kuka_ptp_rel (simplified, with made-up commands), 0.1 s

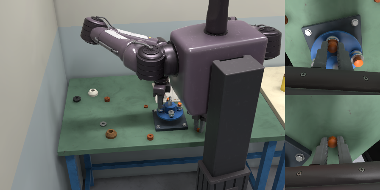R joints 79 7 -122 126 -68 -29 84, 186 -38 16, 0 0 -100, -84 -54 0, 17. L joints 98 31 -116 129 -68 -8 65, 310 103 100, 0 0 -100, 87 -49 0, 17. Torso joints 802. Base. Camera -929 546 1047, 79 -23 -56, -29 -96 -2

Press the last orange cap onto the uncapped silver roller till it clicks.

R: GRIP(0.1)
L: GRIP(0.0)
